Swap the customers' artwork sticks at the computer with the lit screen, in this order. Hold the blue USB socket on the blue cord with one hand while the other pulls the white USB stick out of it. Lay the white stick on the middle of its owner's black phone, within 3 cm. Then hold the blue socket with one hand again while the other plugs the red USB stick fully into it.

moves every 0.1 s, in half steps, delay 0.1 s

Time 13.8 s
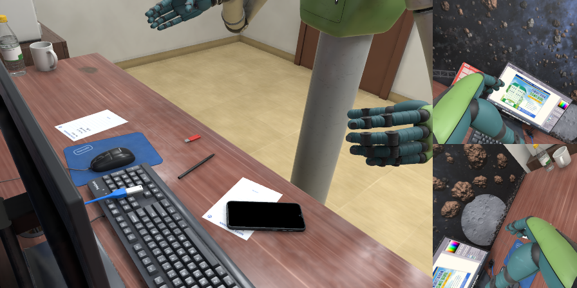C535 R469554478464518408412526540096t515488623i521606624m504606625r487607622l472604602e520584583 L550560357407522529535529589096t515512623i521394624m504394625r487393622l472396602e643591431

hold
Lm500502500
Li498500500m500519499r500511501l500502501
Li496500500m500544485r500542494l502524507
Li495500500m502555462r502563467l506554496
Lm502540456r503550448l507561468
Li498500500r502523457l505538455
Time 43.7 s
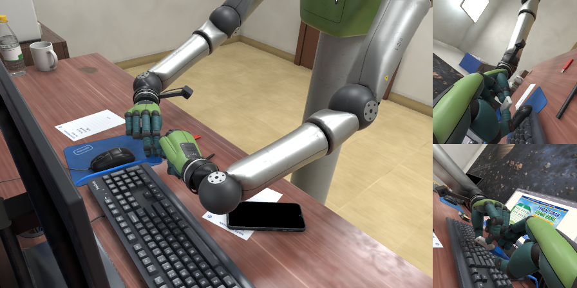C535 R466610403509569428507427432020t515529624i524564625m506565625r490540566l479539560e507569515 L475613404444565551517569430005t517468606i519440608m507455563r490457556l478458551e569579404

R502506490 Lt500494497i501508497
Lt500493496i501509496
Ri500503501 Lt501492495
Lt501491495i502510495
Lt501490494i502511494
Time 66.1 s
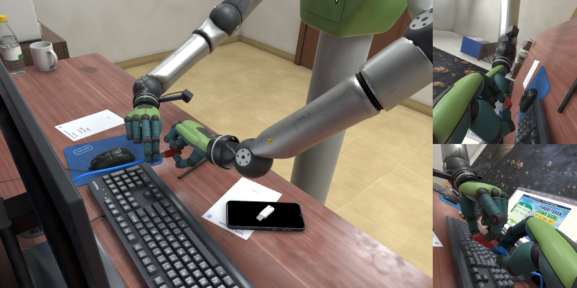C535 R466611402509569428507427432006t515535624i523556625m507557625r490543555l478542551e506567513 L477612405429569516536555424005t518468606i518440608m507455563r490458556l478458551e578534370

hold
L502500500
L506500501
hold
Lt498497498i501505498r500499499
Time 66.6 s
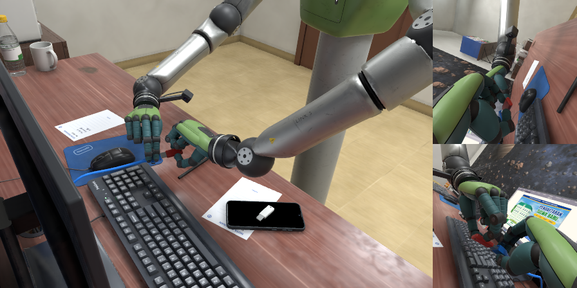C535 R467611402509569428507427432006t516535624i523557625m507556625r490543555l478542551e506567513 L477612405429569516536554424005t518468606i518440608m507455563r490458556l478458551e578534369

Rm499494498 Lt499499499i501503499m500500501r500500501l500500501
Lt499499499m500501502l501501502
Lm500501503r500501502
L504500501r500501502l501501502
L506498501
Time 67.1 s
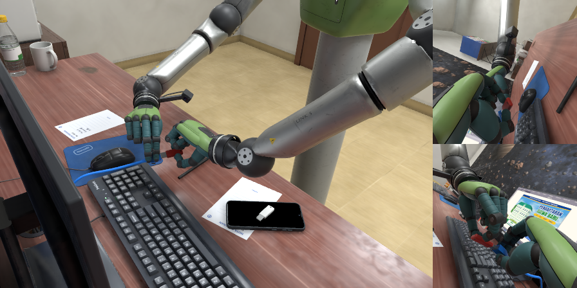C535 R467611402509569428507427432006t517535624i523557625m506556625r490543555l478542551e506567513 L478612406429569516536554424005t517468606i519440608m507456566r490458558l479460553e578534369

L504496499499506494500
L499496496501512488500
L497494493501514486500
Rt501511496 L499494494501514486500
L499496496500508492500e489490504
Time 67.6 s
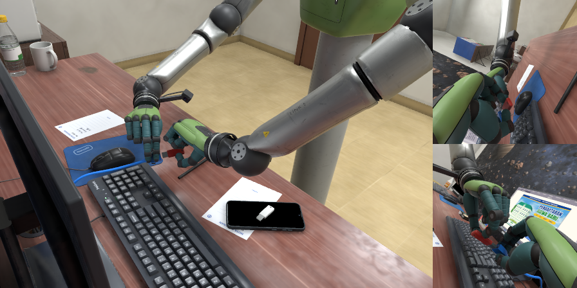C535 R467611402509569428507427432006t517535624i523557625m506556625r490543555l478542551e506567513 L478611405438575523534552421005t517468606i519440608m507456566r490458559l479460554e573528370

hold
hold
hold
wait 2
L498498498500500498500
L497498497503502497500
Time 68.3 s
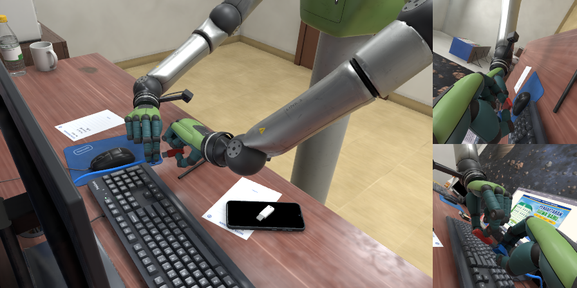C535 R467611402509569428507427432006t516535624i523557625m506556625r490543555l478542551e506567513 L478611404439576524534551421005t517468606i519440608m507456566r490458559l479460554e573528370

hold
L498500500
L498500500
L496502499
L496502499
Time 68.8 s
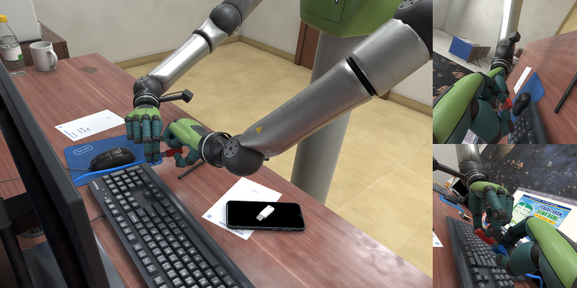C535 R467611402509569428507427432006t516535624i523557625m506556625r490543555l478542551e506567513 L477611404440576525533552421005t517468606i519440608m507456566r490458559l479460554e572528371

hold
L498500500
L498500500
hold
hold
L498500500500498498500
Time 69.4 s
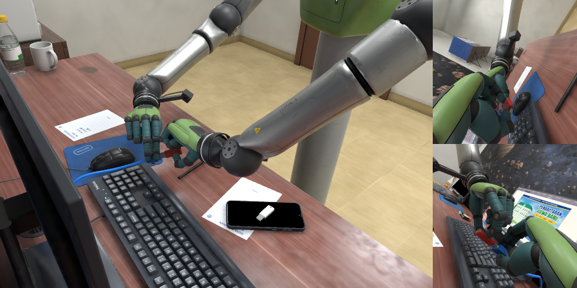C535 R467611402509569428507427432006t516535624i523557625m506556626r490543555l478542551e506567513 L477611404440576525533552421005t517468606i519440608m507456566r490458559l479460554e572529371

L496500499501498496500e500502500
L494500499e502506500
L494500499500500498500t500498499i500503498m500500501e502508500
L496500499i500504498m499500500
Lt500497499m500500499r499499499l500499499
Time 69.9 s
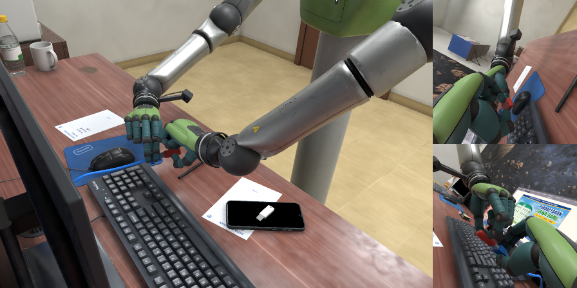C535 R466611402509569428507427432006t515535624i523556625m506556626r490543555l478542551e506567513 L476611404442578525535551422005t517468607i518440607m506456567r490458559l479460554e572530371

Lt500496498i501505498m500500498r499499498
Lt500495497i501506497m500499497l500499498
Rt501511497i500497500m499494497 Lr500499498
L496500499498498498500
L496500499497496495500
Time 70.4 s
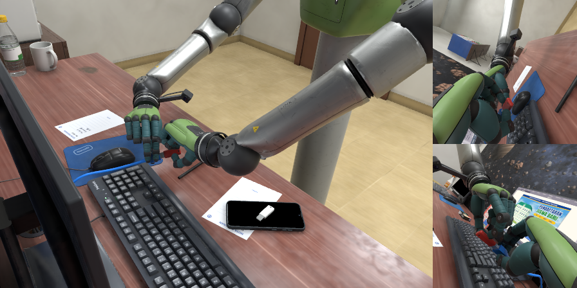C535 R466611402509569428507427432006t515535624i523557625m506556626r490543555l478542551e506567513 L476611404442578524536551422005t518468607i518440607m506455563r490457557l478459552e572529371

L494500501498496498500
hold
L496500499
hold
Rt504511496i500497498
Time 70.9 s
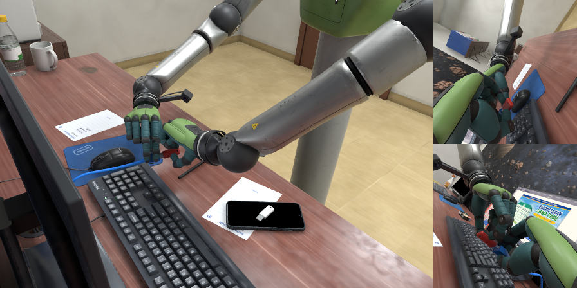C535 R466611402509569428507427432006t514535624i523556626m506556626r490543555l478542551e506567513 L476611404443579523538550422005t518468607i518440607m506455563r490457556l478459551e572529371

hold
hold
L500500500
L504498501
hold
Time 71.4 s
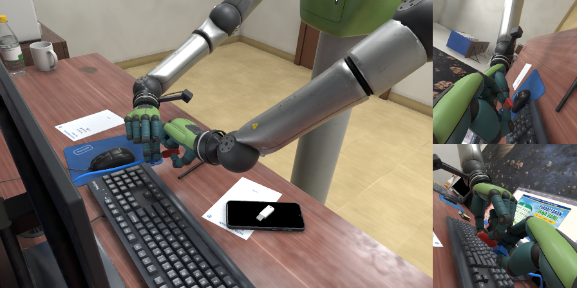C535 R467611402509569428507427432006t515535624i524557625m506556625r490543555l478542551e506567513 L476611404443579522538550422005t518468607i518440607m506455563r490457556l478459551e572529371

Li501505498r500500499
Lt499498498i500503499
Lm500501501r500501501l500500501
Lt499499499i500502499
Lt500499500i500501500m500500501r500500501
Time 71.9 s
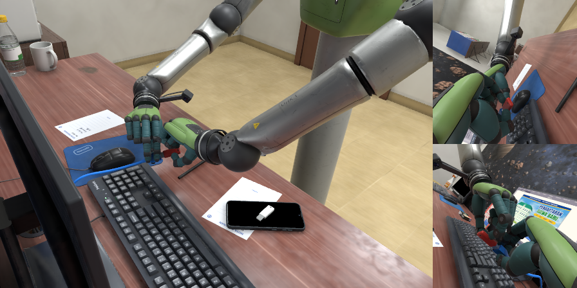C535 R467611402509569428507427432006t515535624i524557625m506556625r490543555l478542551e506567513 L476611404443579522538550422005t517468607i518440608m506456564r490458557l478459552e572529371

Lt500501500i500499500m500499499r500499499l500500499
Lt500502500
Lt500503500i500497500
Lt500503500i499496500m500500501l501500500
Ri499495499 Lt500505500i499493500m500501505r500502503l500500501
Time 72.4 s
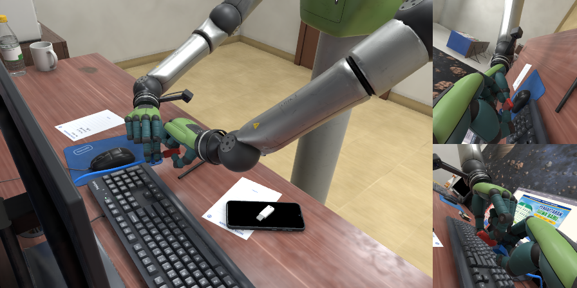C535 R467611402509569428507427432006t516535624i524557625m506556625r490543555l478542551e506567513 L476611404443579522538550422009t517471607i518437608m506455563r490457556l478459551e572529371

Lm500500506r500503504l501502505
Lm500500506r500502507l500501504
Lm500500505l501502504
Lm500501504r500500504l501502503
Lm500501503l501501503
